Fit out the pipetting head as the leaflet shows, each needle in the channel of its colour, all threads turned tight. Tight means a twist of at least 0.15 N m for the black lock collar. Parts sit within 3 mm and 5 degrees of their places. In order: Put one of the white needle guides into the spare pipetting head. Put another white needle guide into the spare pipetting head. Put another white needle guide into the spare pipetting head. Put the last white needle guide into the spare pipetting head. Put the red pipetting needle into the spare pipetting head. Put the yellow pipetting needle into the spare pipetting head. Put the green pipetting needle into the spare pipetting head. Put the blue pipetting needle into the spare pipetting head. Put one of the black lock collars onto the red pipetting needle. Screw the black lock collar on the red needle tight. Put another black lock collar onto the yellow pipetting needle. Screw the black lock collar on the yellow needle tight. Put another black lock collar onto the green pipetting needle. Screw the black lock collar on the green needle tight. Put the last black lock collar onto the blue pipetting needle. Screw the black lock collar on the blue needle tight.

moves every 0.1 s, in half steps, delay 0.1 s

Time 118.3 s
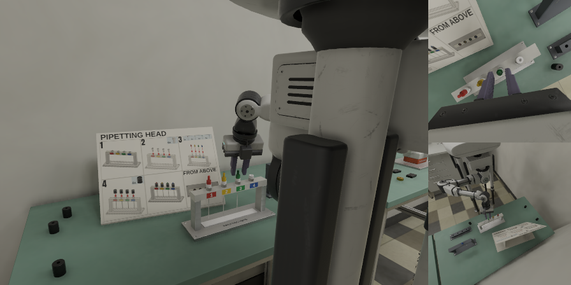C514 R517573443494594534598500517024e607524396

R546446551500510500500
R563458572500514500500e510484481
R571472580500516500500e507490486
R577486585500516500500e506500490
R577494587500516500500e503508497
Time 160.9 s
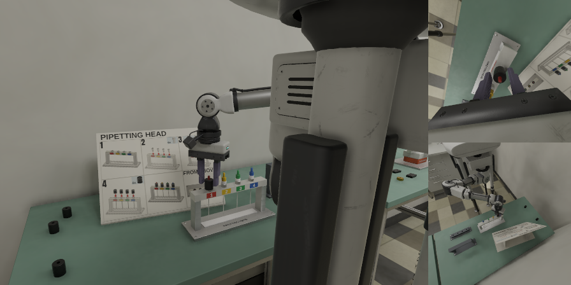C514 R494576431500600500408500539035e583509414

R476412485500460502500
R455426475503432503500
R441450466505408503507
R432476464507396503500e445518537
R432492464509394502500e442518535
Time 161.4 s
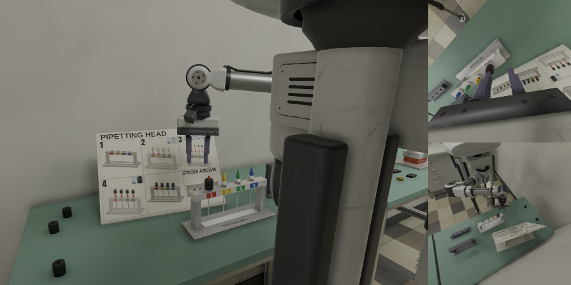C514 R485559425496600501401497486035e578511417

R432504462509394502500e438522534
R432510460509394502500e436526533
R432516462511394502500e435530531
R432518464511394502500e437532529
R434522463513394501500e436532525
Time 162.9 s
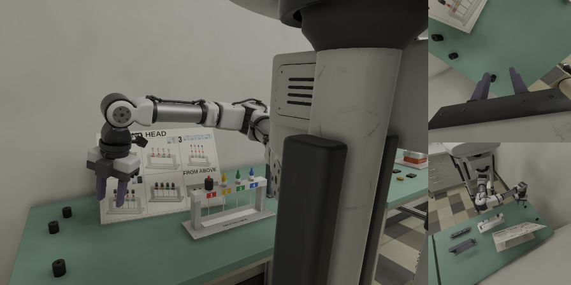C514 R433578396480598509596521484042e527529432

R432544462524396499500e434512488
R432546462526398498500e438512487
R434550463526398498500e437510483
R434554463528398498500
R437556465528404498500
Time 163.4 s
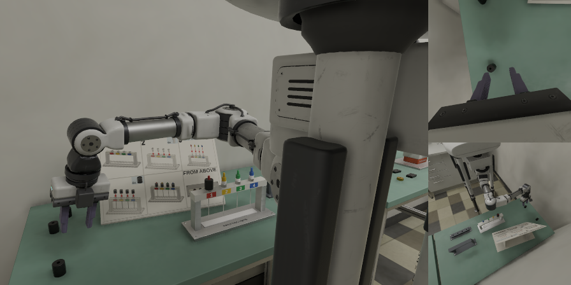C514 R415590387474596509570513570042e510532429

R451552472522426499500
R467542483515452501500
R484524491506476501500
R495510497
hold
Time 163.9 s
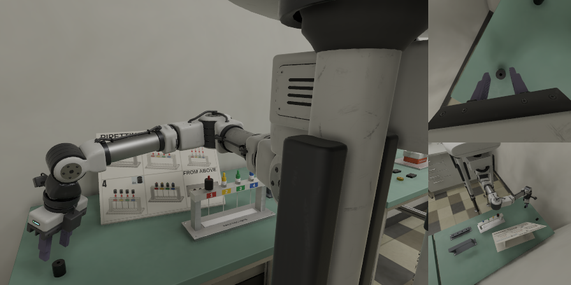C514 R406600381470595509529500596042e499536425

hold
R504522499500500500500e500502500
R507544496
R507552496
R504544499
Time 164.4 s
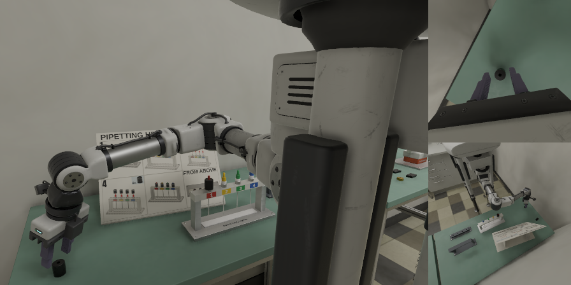C514 R407606381471595509529500596042e499537425

R500526502
hold
hold
R502500500500500500475
hold
R500500500
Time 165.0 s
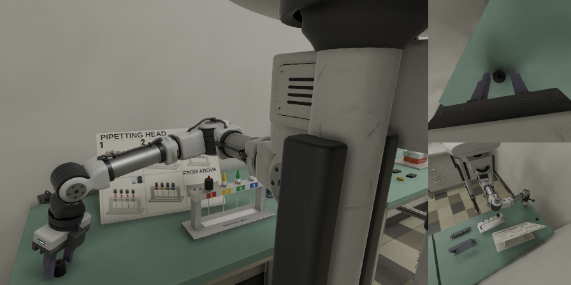C514 R408610381470595509529500596042e499540425

hold
hold
hold
R500500500500500502492
hold
hold
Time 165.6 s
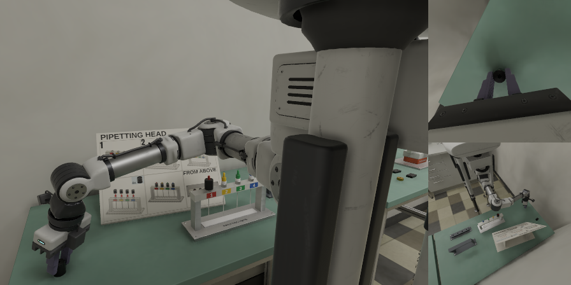C514 R407610381470595509529500596025e499540425

hold
R500476500
R502450502
R516426509500504500500
R533418517500510498500e533448511
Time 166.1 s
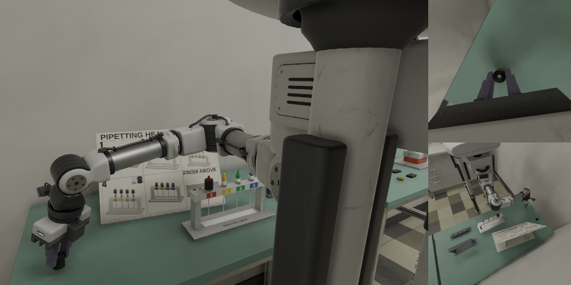C514 R408604381470595509529500596025e500538426

R555418533500514498500e555446516
R569426542502518498500
R581436550500520500500
R584446555500520500500
R587452558500520500500e601472512
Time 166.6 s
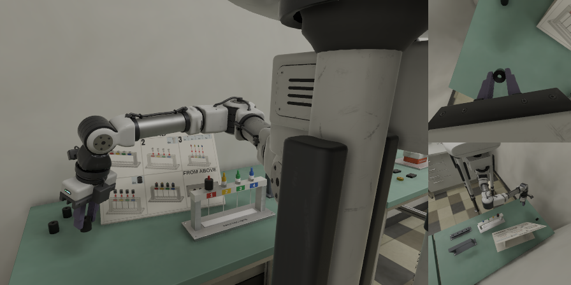C514 R424585391471595513543500590025e515527430

R587454560500520498500e602472506
R587456560500520498500e605476501
R589460560500520498500e605482495
R592462561500520498500e606486489
R591462560500520498500e609490484
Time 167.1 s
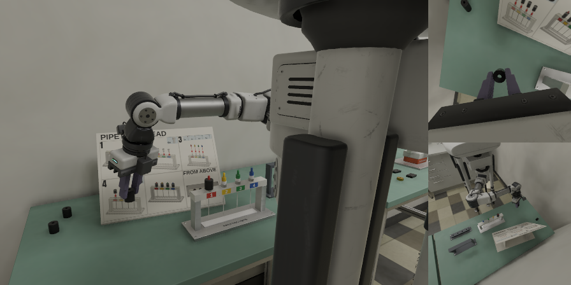C514 R446574406474595518558500582025e542521431

R591462560500522500500e603488475
R593462557502524500500
R594462553502526500500
R597460548500528498500
R598460544500530498500e590490455
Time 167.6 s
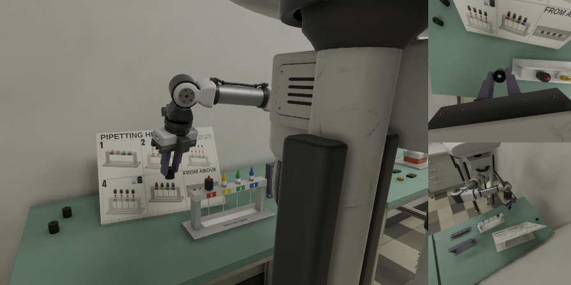C514 R470564420478595523573500568025e568519424

R601462541500534498500e587484448
R603466538500536500500e583488442
R603472538500538500500
R597488542500536500500
R586508546500532498500e557514454
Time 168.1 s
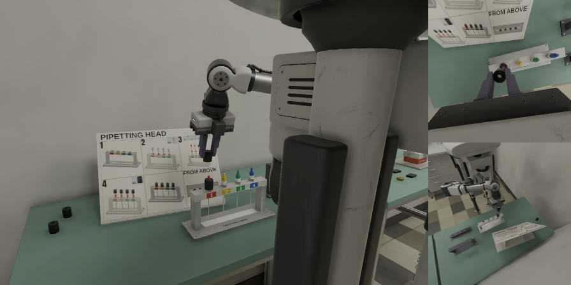C514 R496555431486595529591500542025e590517411

R556530541500522498500e535516472
R527546529500512498500e516520490
R505552515502506500500e506524501
R499546506e504522501
R500528500
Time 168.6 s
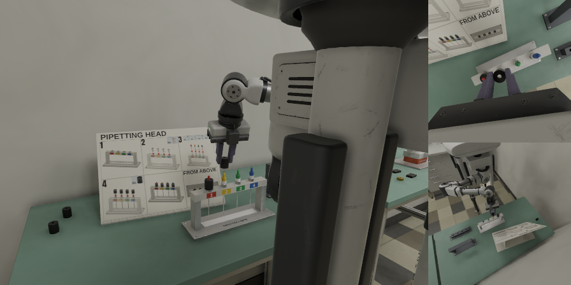C514 R506564438491595530596500529025e599522405

R500510500
hold
hold
R500502500
R500506500
R498510500
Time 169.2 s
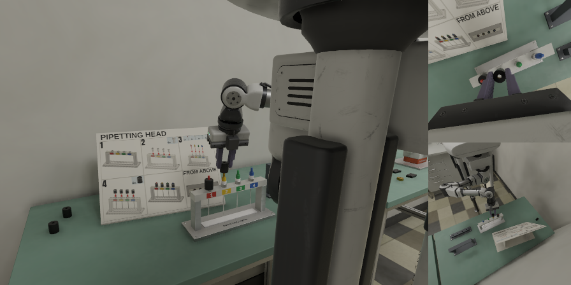C514 R506567438491595530596500529025e599524405

R498512500
R500512500
R500510500
R500510500
R500512500
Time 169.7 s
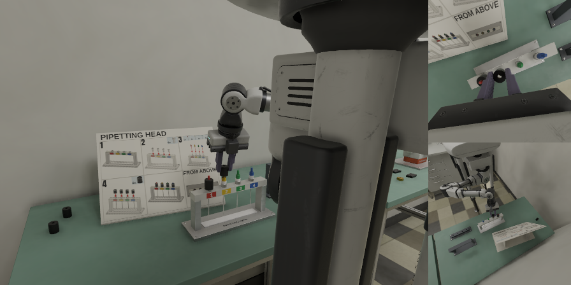C514 R505569438491595530596500529025e599526405

R500512500
R500510500
R500510500
R500512500
R500512500
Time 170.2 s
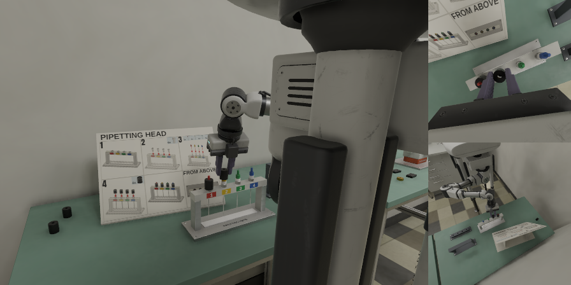C514 R505573438491595530596500529025e599527405

R500512500
R500510500
R500510500
R500510500
R500512500
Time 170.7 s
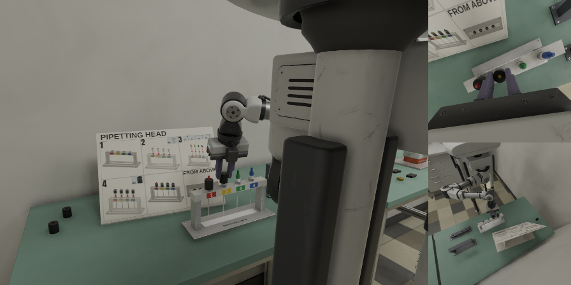C514 R505576438491595530596500529025e599529405

R500512500
R500510500
R500500500
hold
hold
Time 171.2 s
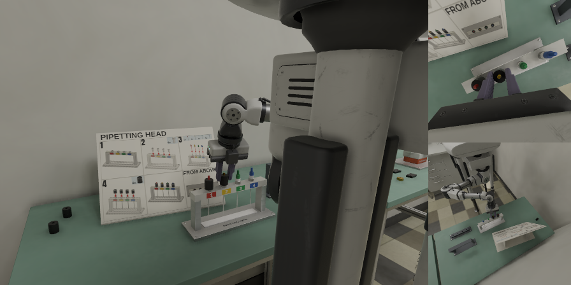C514 R506577438491595530596500529025e600530405

hold
hold
hold
R498500500500500500510
hold
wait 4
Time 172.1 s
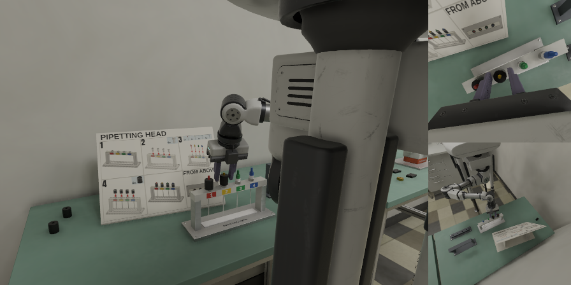C514 R505577438491595530596500529035e599530405

R502500500498498498500
R502502500488488492500
R500504498479476486500
R500506498472464484500
R500506498472456486500
R502506498472448486500
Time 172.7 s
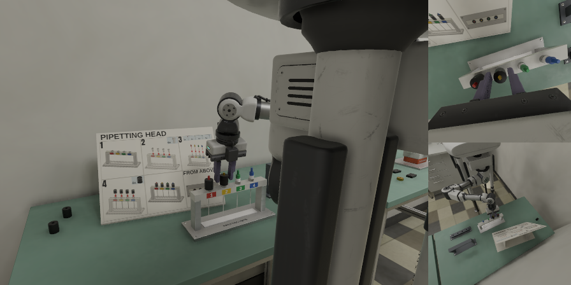C514 R505578438495598517590497543035e596529408

R502504498475446489500e476500520
R500502498484464493500
hold
hold
R502500500500500500500
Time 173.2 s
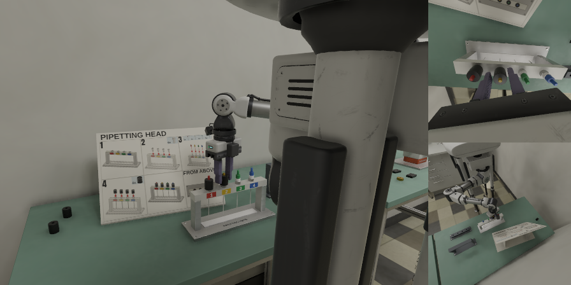C514 R505578437500600500570500571035e592530412

hold
R502500500500500500482
R502500500
hold
hold
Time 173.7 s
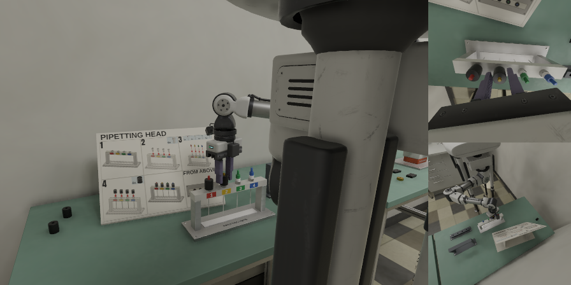C514 R506578437500600500570500571032e592530412

hold
hold
R500500500500508500500
R500500500500550500500
R500500500500594500500e500486498
R500500500500620500500e501476496
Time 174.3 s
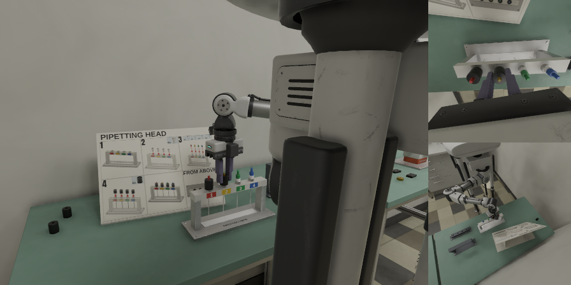C514 R506578437500600500584500554025e592530412

R500500500500626500500
R500500500500628498500e499472496
R500500500500628498500
R502500500500628498500e499468494
R502500500500626498500
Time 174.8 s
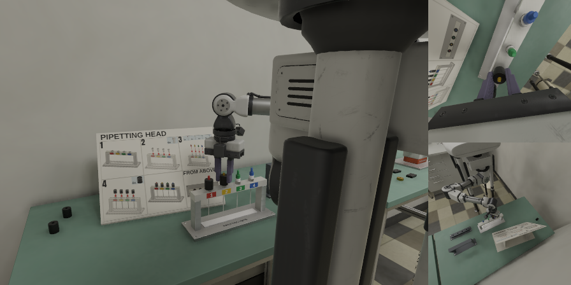C514 R506579437500600499586500449025e592524411

R502500500500626498500e497468495
R502500500500628498500e496464493
R502500500500628498500
R502500500500628498500e494466493
R502500498500626498500e494460491
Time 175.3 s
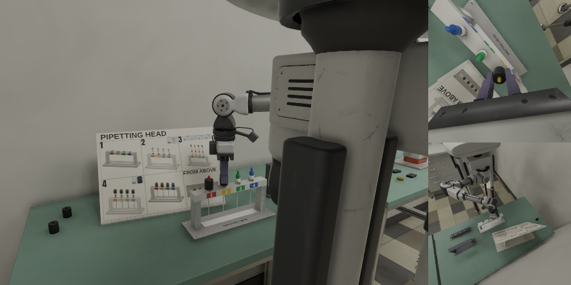C514 R506579437500600499492499400025e592516409

R502502498500626498500
R502500498500626498500e496496501
R502500498498628498500
R502500498498628500500e500496498
R502502498500628500500e500496498
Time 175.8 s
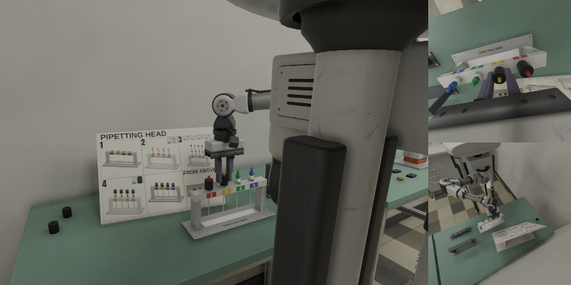C514 R506579438500600499407500464025e591511408

R500502498500626498500
R500500498500626500500e500508502
R500502498500628500500
R500500498500620500510
R500500498500578500500
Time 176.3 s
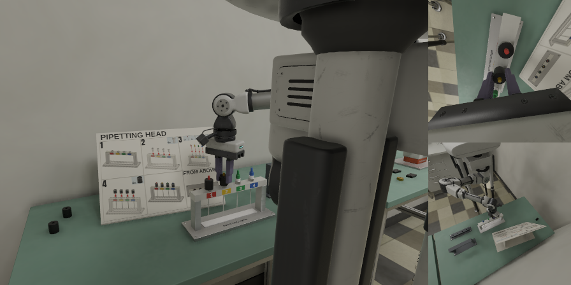C514 R506579438500600500427500568025e591510408

hold
hold
hold
R500500500500500500500
R500500500500492500500
R500500500500450500500
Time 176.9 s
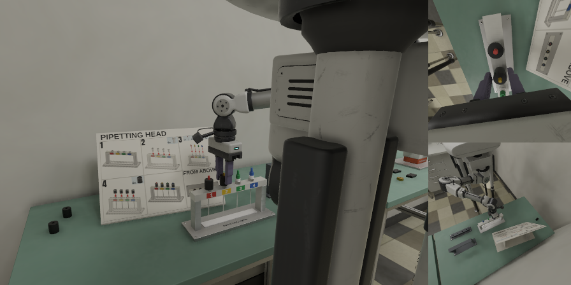C514 R506579437500600500445500583035e591508407

R500500500500404500500e506530509
R500500500500378500500
R500502500500374500500e504534509
R500502500500374500500
R500500500500374500500e502532508
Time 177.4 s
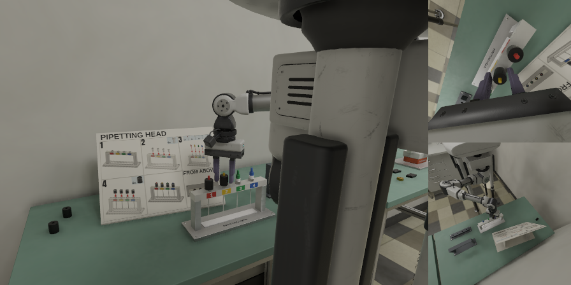C514 R506579437500600500402500521035e592515409

R500500500498372500500
R500500502500372500500e499526506
R500500500500374500500
R500500500500374500500e497524507
R500500500500372500500
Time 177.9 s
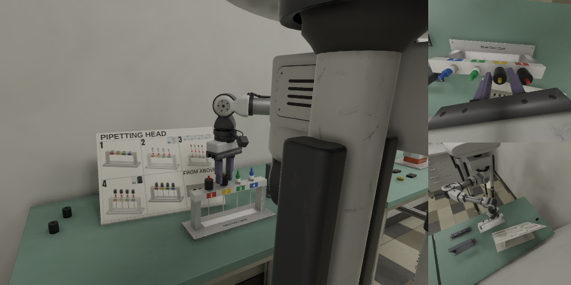C514 R506579437500600499438499421035e593523411

R500500500500372500500e501520504
R500500498500372500500
R500500500500374500500e497520505
R500500500500374500500
R502500502500374500500e500518502
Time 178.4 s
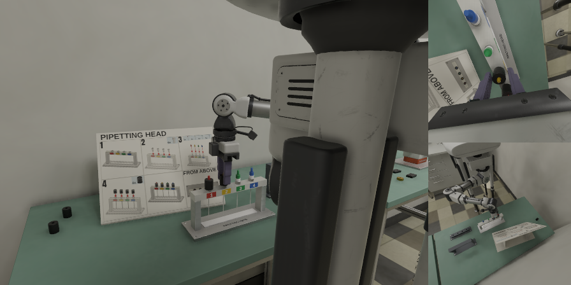C514 R506579437500600499544499410035e592530412

R502500500500372500500
R500500500500372500500e500516502
R498500500500372500500e500490500
R500500500500374500500e505476495
R500500500500374500500
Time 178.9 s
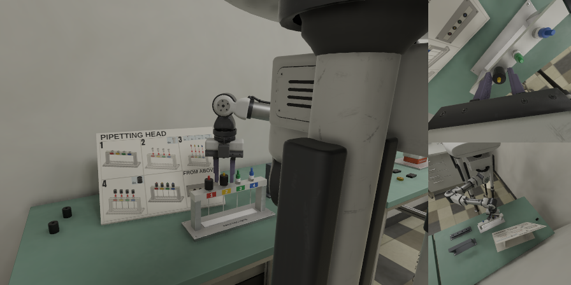C514 R506579437500600499600500501035e592533413

R500502500500382502500e500514500
R498500500498422502500
R502500500500468500500
hold
hold
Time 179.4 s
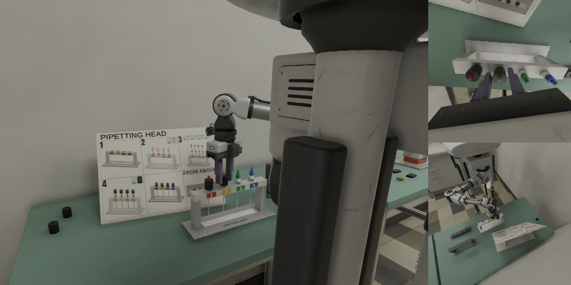C514 R506579437500600499570501572035e592533413

R500500500500502500482
hold
R500500500500500500500
hold
hold
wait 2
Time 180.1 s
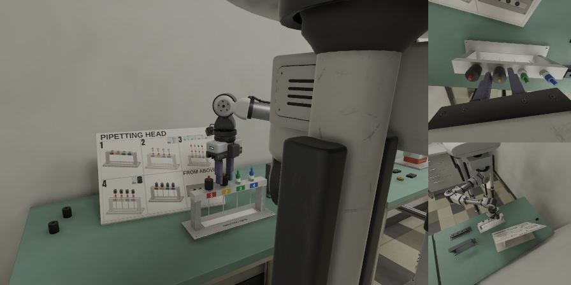C514 R506579437500600500570500572032e592533413

hold
R500500500500508500500
R500500500500550500500
R500500500500596500500e502484498
R500500500500620500500
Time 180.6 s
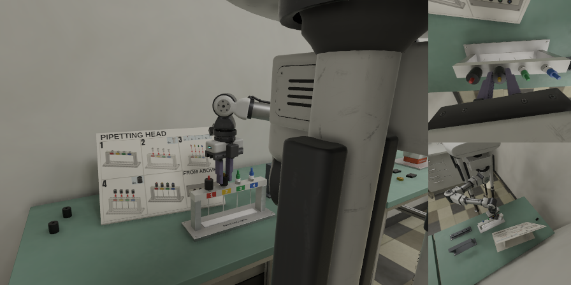C514 R506579437500600500584500554025e592533413

R500500502500626500500e501474496
R500500502500628500500
R500500502500628500500e499474496
R500500502500626498500
R502500502500626498500e497472497
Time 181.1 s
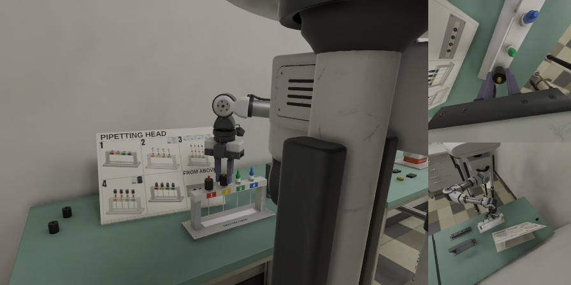C514 R506579437500600499586500449025e592528412

R502500502500628498500
R502500500500628498500e499468494
R502500500500628498500
R502500500500628498500e498464492
R504500499500628498500
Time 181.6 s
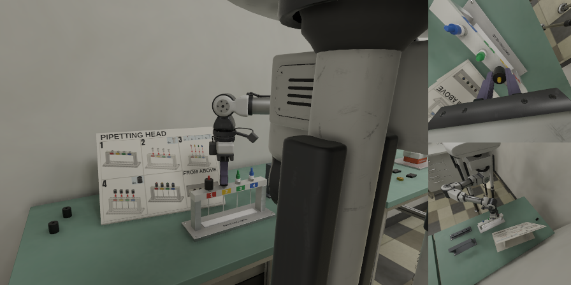C514 R506579437500600499492499400025e592521410

R503500497500626498500e496462491
R502500498500626498500
R502500498500626498500e494460491
R502500498500628498500
R502500498500628498500e500492498
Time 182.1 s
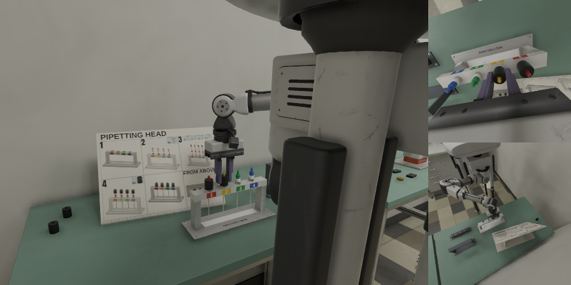C514 R506579438500600500407500464025e591512408

R501500496500628500500
R501500496500622500500e500500500
R499500496500594500500e501510504
R499500496498562500500
R499500496498544500500
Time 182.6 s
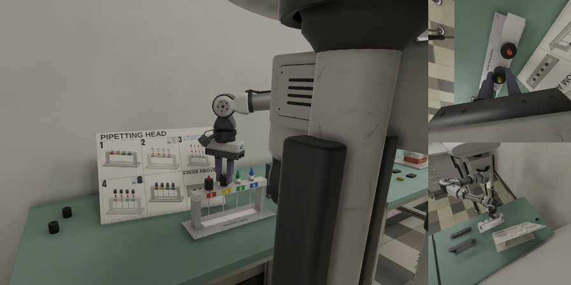C514 R506579438500600500418500557025e591511408

R499500496500542500500
R499500496500542500500
R499500496500538500510
R497500497500524500500
R498500498500510500500
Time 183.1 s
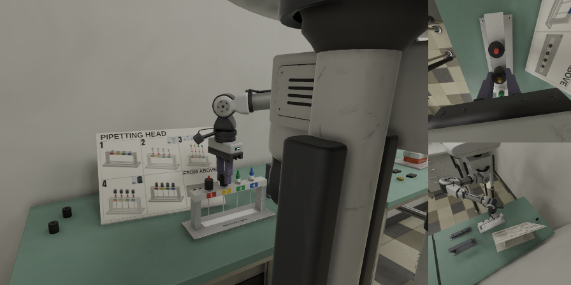C514 R506579438500600500443500582025e591510408

hold
R500500500500492500500
R500500500498450500500e503512503
R500500500498404500500
R500500500500378500500e508532506
